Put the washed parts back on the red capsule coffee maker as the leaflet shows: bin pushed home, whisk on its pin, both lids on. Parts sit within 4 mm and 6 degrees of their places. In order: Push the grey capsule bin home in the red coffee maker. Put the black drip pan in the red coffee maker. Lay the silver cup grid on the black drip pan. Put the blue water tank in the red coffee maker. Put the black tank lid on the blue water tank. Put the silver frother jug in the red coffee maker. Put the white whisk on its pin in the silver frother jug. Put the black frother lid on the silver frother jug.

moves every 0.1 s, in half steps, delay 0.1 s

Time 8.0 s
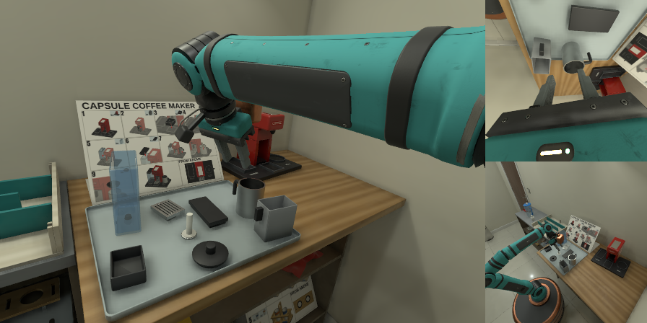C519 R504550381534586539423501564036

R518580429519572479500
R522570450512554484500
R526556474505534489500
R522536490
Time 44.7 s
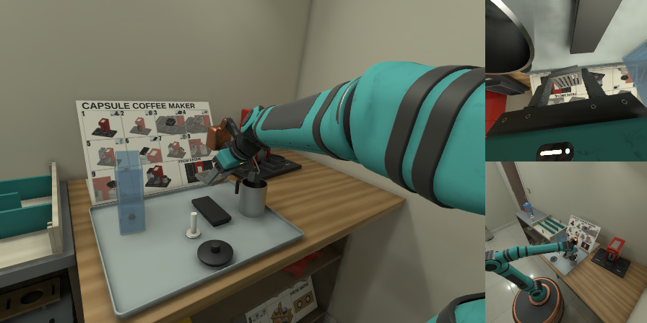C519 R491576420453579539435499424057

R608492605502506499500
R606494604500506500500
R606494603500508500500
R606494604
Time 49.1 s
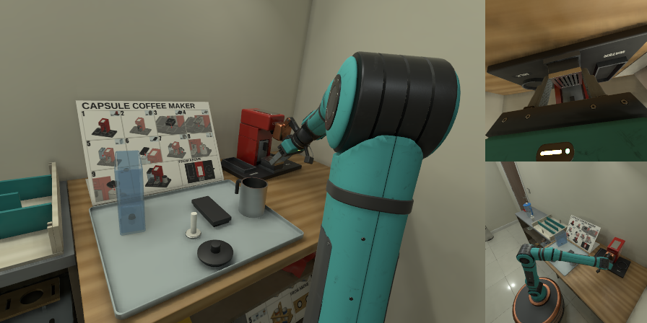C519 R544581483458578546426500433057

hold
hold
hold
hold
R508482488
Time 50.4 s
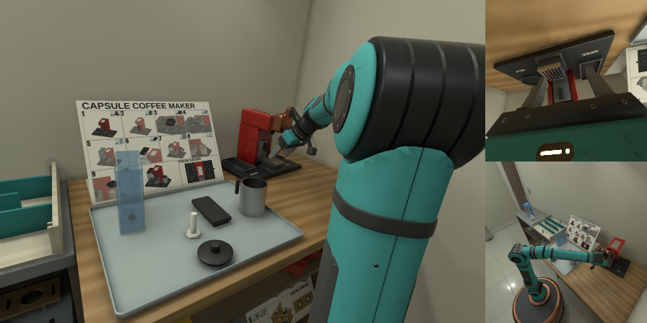C519 R540570469462581544424500435074

R395462404491508492500
R394462402491508492500
R393462404491508492500
R393462403491508493500
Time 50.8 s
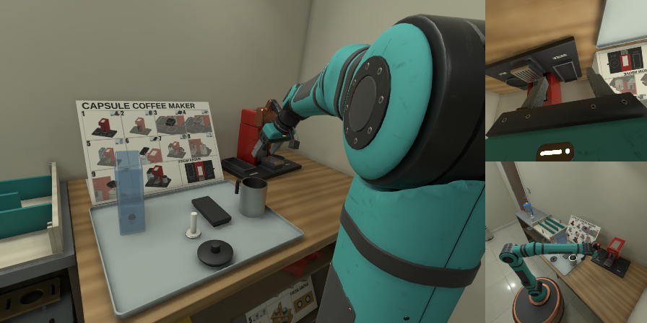C519 R524565454468585542421500439074

R395462404490508493500
R393462403489508494500
R393462402488508493504
R393462402489508495500
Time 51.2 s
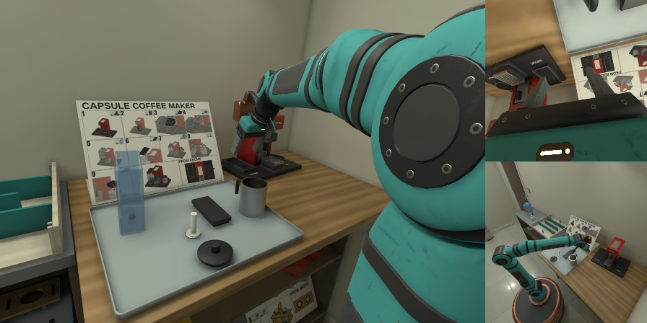C519 R505559438474589538418500443079

R395464403488508492500
R395462402490508493500
R393464404489508495500
R392462402489508495500
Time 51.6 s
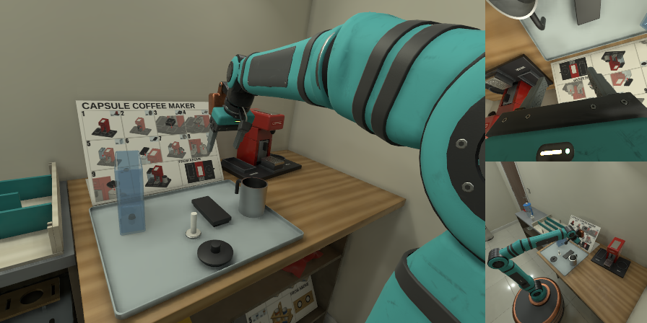C519 R490554425479591534416501447078

R391464403489506495500
R389464405487506494500
R391466405487508495500
R391468404487508495500
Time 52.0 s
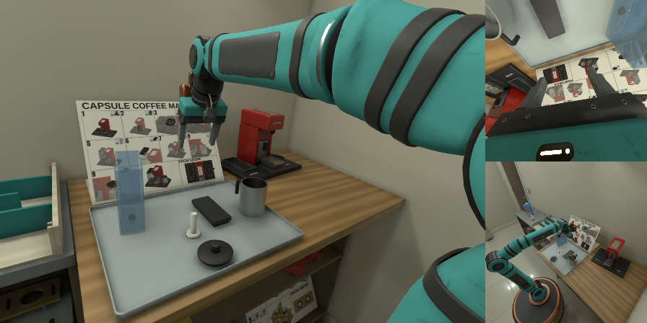C519 R473548410483594530413500450078

R389470405487508495500
R388474404487508495500
R386476407488508493505
R390482409488508496500
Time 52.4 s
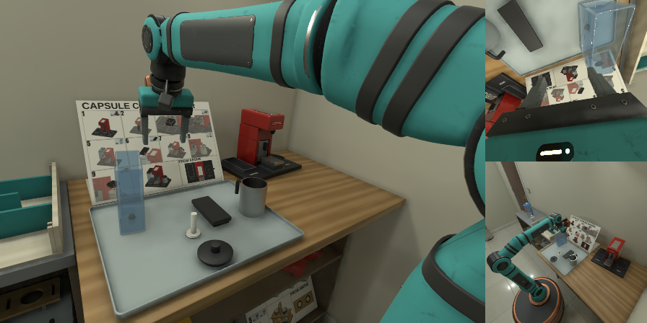C519 R455544395488596525411500454079

R396488417488506496496
R421508439490504497500
R447522466
R474524485
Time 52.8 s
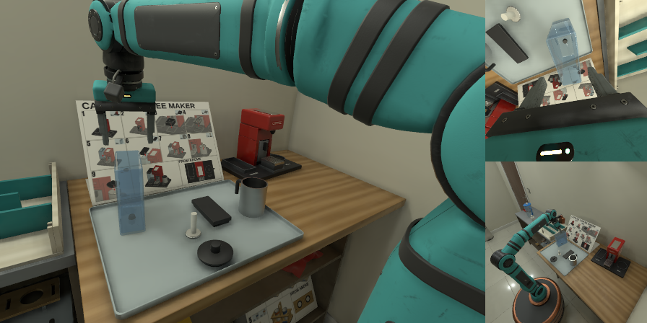C519 R439544383491598520409501458079

R489516495
hold
hold
hold
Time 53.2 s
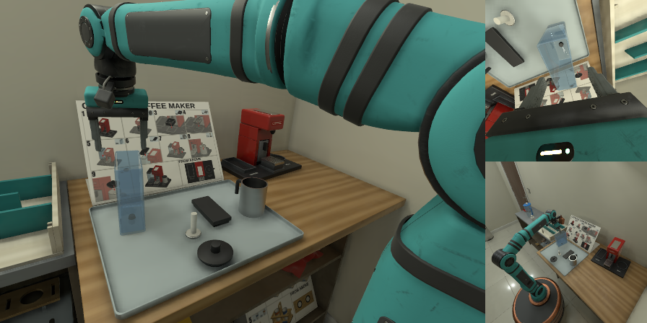C519 R438546383491598519409500458079

hold
hold
hold
hold
R504498502
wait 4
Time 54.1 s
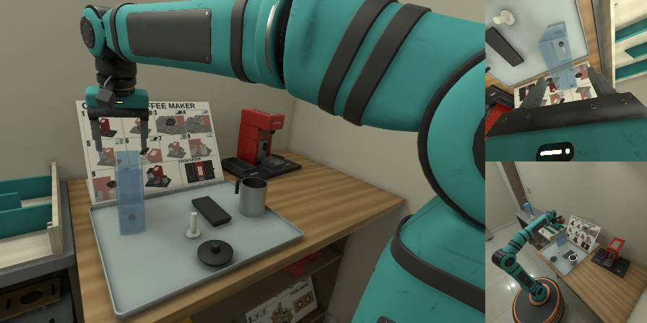C519 R438546383491598519409500458079

R509522504500502500500
R515544511
R513560515
R509560513
R505542509
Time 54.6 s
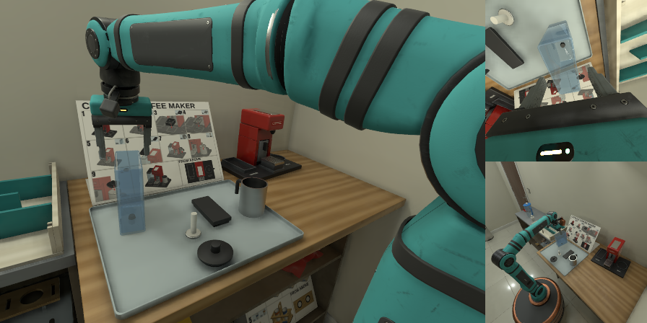C519 R439551384491598519409500458079

R503524503
hold
hold
hold
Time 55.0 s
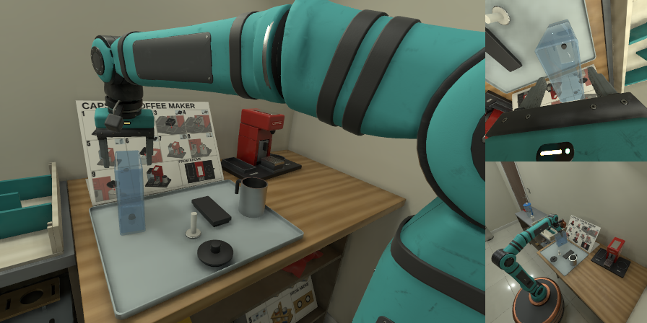C519 R440557386491598519409500458079

hold
R501498498500500500460
R501498498500500500460
R501498498500500500460
R503496499500500500460
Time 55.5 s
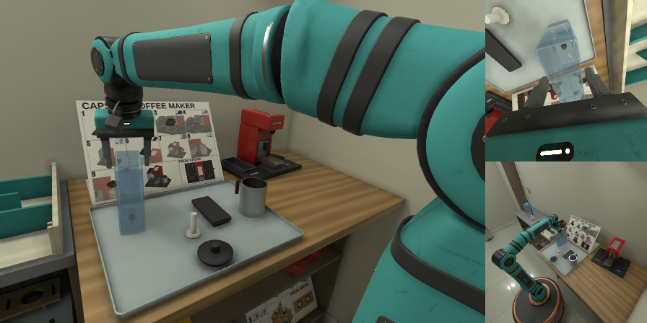C519 R440557386491598519409500458059

R503496499500500500490
R503496499500500500490
R501496498500500500490
hold
hold
R503498499
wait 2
R503476499
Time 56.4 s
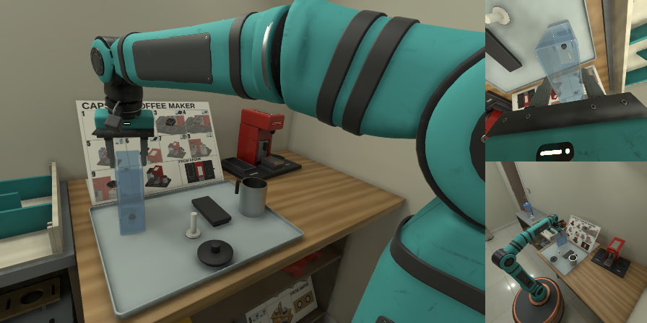C519 R440557386491598519409500458055

R505458502
R518442515
R536436532500498500500
R562440557500494500500
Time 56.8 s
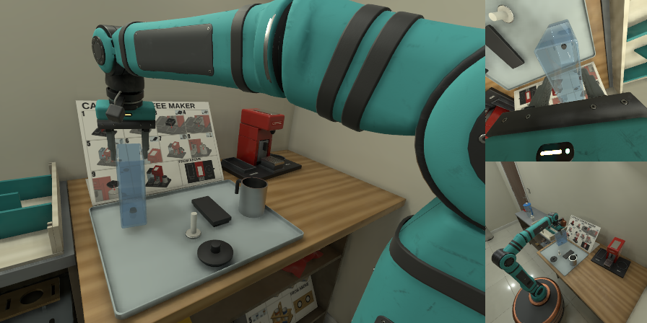C519 R441551387492598519409500458055

R583444578500492500500
R599452591502492501500
R604456597502492501500
R607460599503492499500
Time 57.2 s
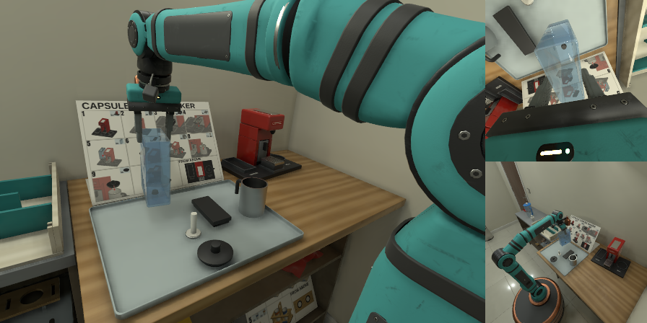C519 R453543399490598518411499455055

R608462601501492498500
R607464602501492498500
R608466602501492498500
R610468603500492500500
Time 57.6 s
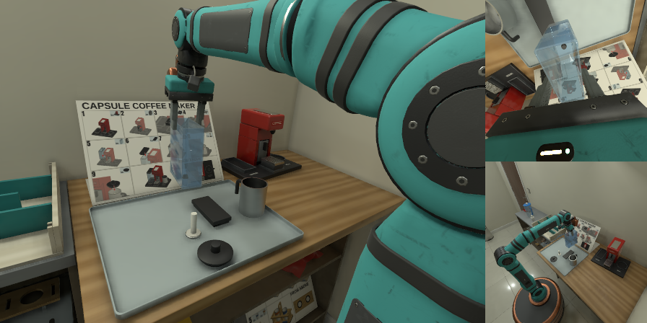C519 R470538415490598518413500451055

R610468602500492500500
R608470604503492499500
R607472605503492499500
R602476608501492498500
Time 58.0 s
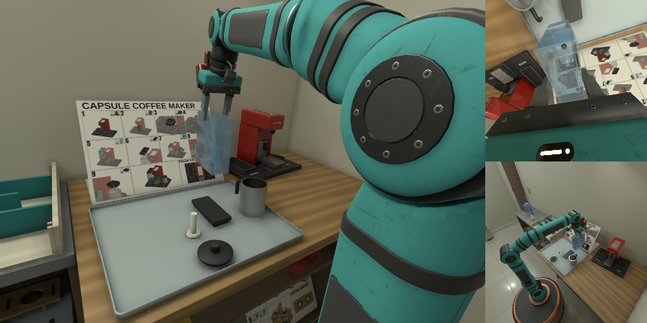C519 R486533431488598517415499447055

R598482615501490498500
R589490620501490498500
R578500625501490498500
R560512632500488500500
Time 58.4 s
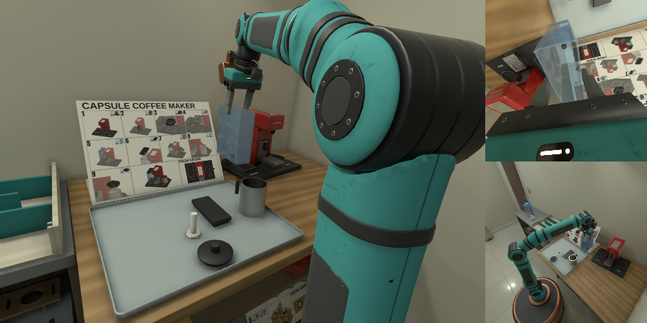C519 R503531452488598517419500442055

R538526636500486500500
R516540636500486500500
R503550631501486498500
R495554611503488500500
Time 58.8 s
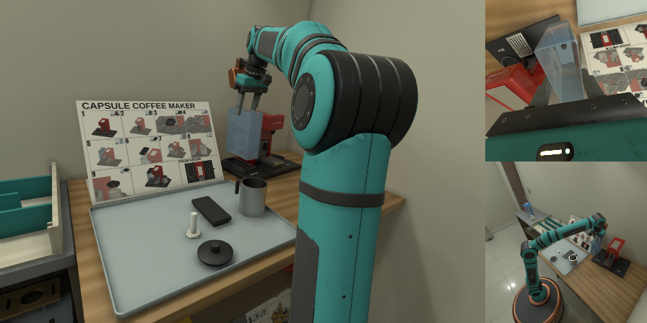C519 R507536474487598515423499436055

R492556587503490500500
R495552554
R497548527
R499532510
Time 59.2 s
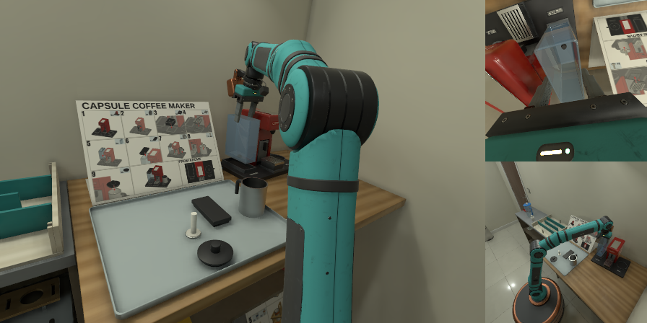C519 R506545485486598515426500433055

hold
hold
hold
R500498497
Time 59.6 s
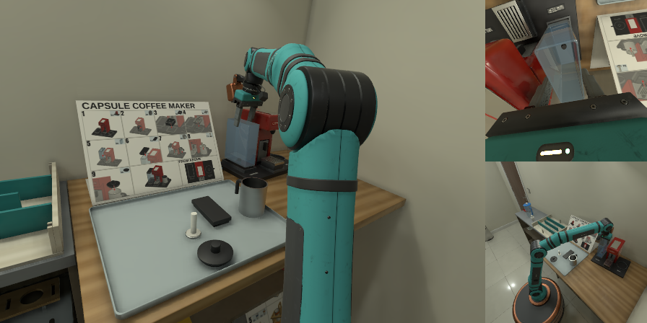C519 R506548486486598516426500432055

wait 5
R498494496
hold
hold
R498498496
R498502496
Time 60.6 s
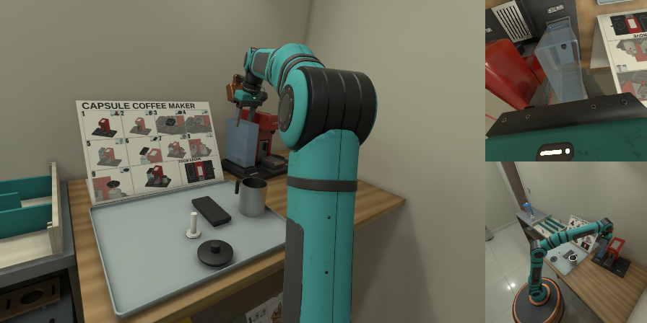C519 R506548486486598516426500433055

R498506496
R500508494
R501510496
R501510496
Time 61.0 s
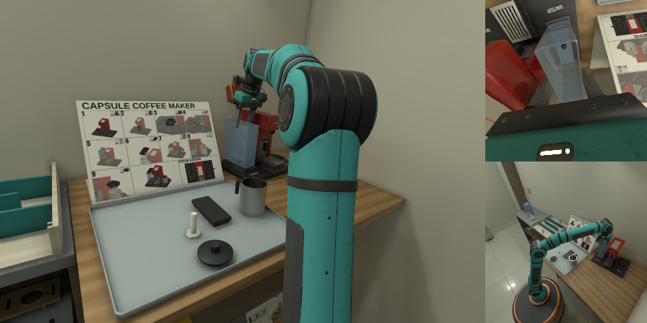C519 R506549486486598516426500433055

R500512497
R500512497
R500512497
R500510497
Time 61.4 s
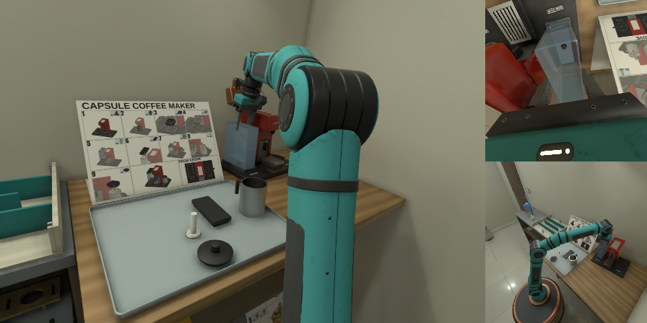C519 R506552486486598516426500432055

R500508497
hold
hold
hold
R500496497
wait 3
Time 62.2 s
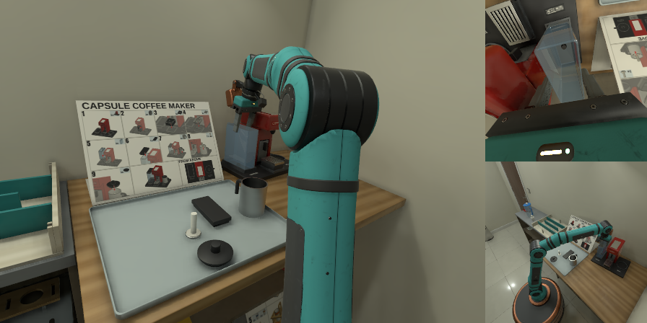C519 R506553486486598515426500432055

R500496497500500500514
R500496497500500500513
hold
R500498497
hold
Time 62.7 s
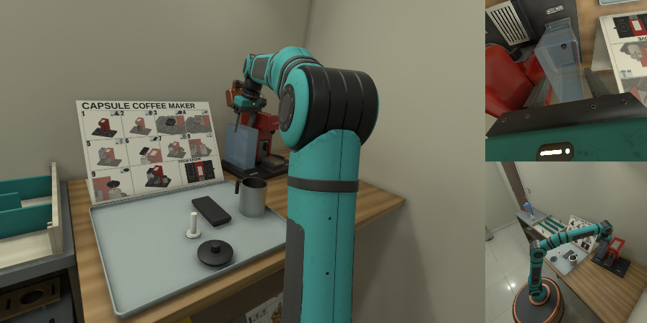C519 R506553486486598515426500432068

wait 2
R503478494
R504460490
R505444477
R503438462500500500505
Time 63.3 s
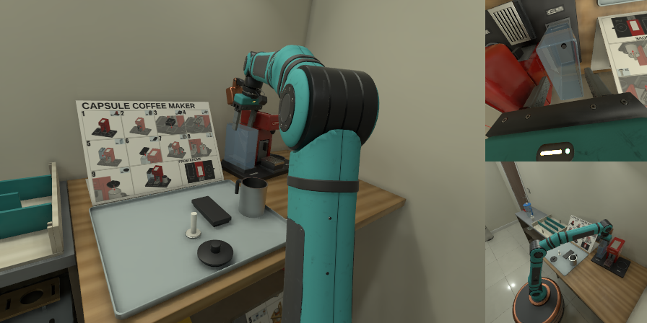C519 R506549485486598515426500432068

R494450429501502501500
R486466397503504503503
R478486369503504503500
R474504356503504503500
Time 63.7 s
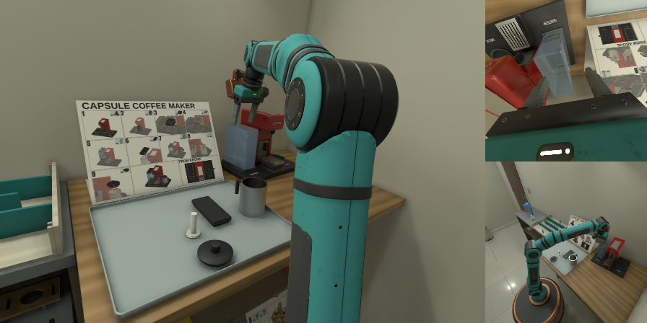C519 R505543474486598516425500433071

R471520352503504503500
R472528350503506503503
R471536350503506503500
R471542352503506503500
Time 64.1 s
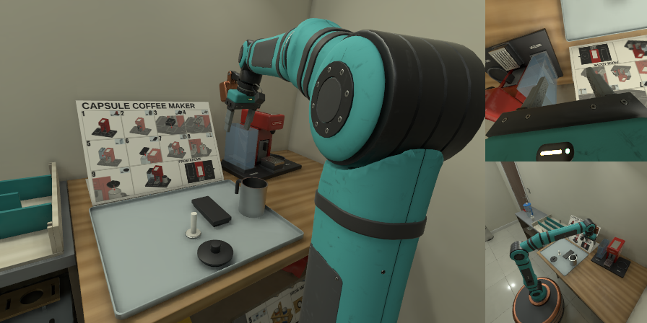C519 R501546451485597519424500435074

R473548355503506503500
R472554358502506504503
R474562361502506504500
R475572365
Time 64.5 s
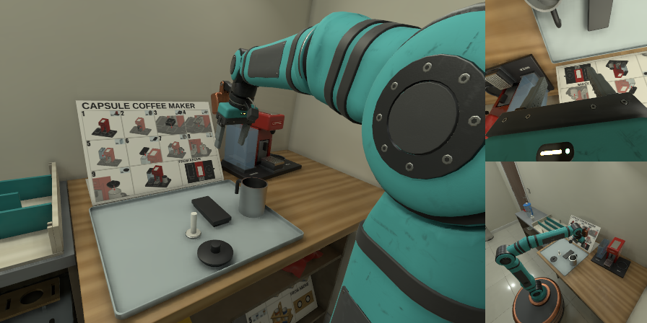C519 R496556426484596521421500438077

R475580369503504502500
R478586375503504502500
R480590381503506502500
R482588394502504504506
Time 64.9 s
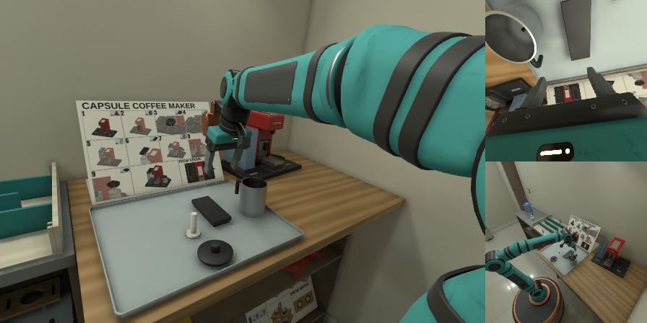C519 R492567409483596523420501440077

R485582426
R488568459500502503496
R492546484
hold
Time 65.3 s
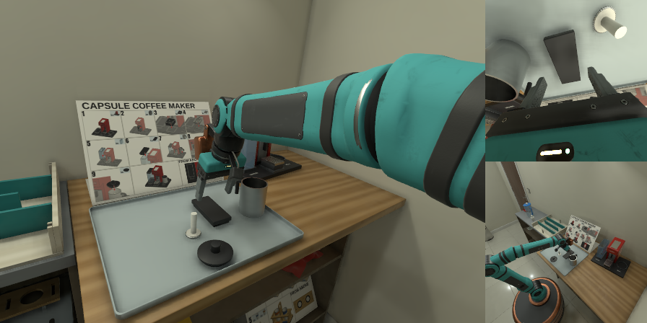C519 R489581398483595524419500442080

hold
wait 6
R501500498
hold
hold
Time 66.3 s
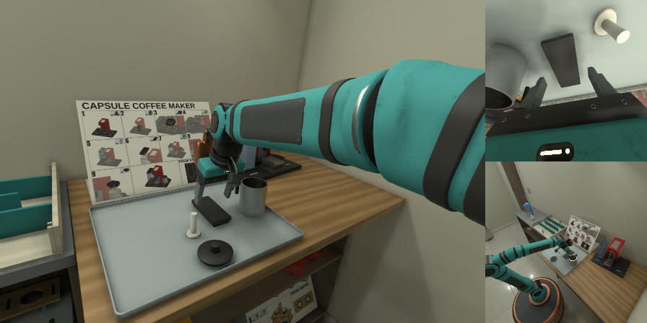C519 R489582397482595524419500442080

hold
R498518506
R495538511501500498500
R492552514
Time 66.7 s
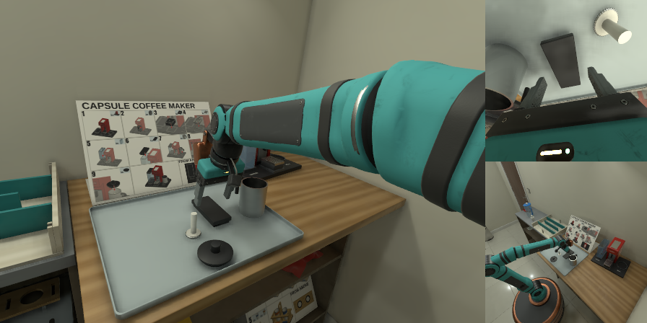C519 R489585398483595524419500442080

R491552513
R494536508
hold
R500506500
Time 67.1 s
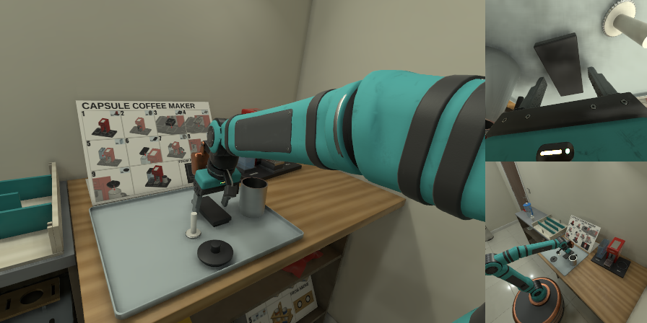C519 R488592400483596524419501442080

hold
hold
R501498498500500500460
R501498498500500500460
R501498498500500500460
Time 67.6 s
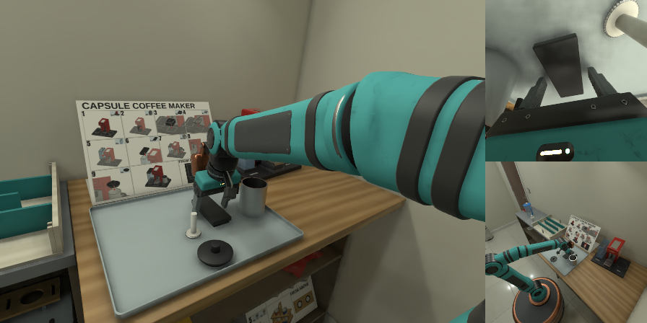C519 R488592400483595524419501442065

R501498498500500500460
R501498498500500500490
R501498498500500500490
R501498498500500500490
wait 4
R500480500
R500460503
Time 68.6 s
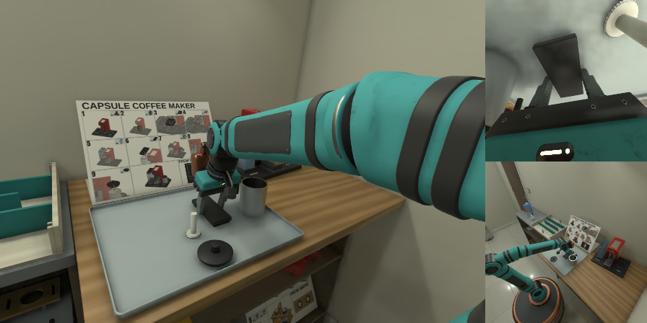C519 R488592400483596524419501442055

R498440513500498500500
R496428529
R494422557
R491418585500496500500
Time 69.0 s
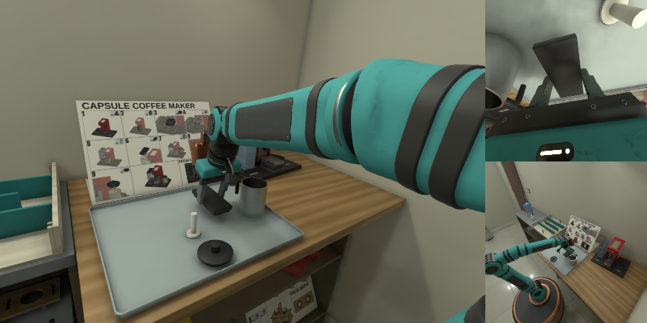C519 R487583403483596524419501441055

R489416603
R490414612500496500500
R495416614500496500500
R501416616502496501500
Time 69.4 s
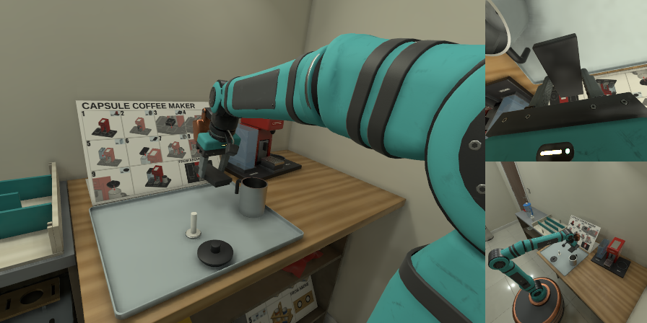C519 R485570419483596523420500440055

R509420617502496501500
R517422619502496501500
R525426621500494500500
R534430621
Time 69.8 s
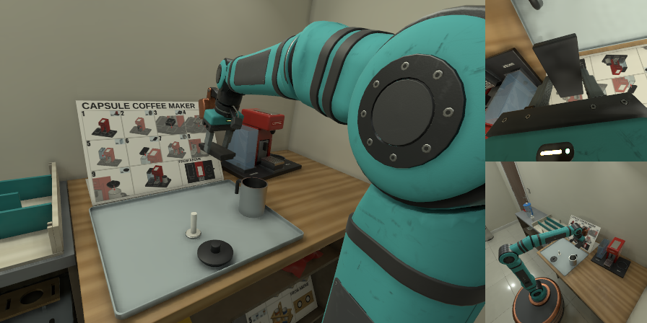C519 R487556440481596523422500437055

R540434619500496500500
R546438620502496501500
R548442620503494500500
R551446623
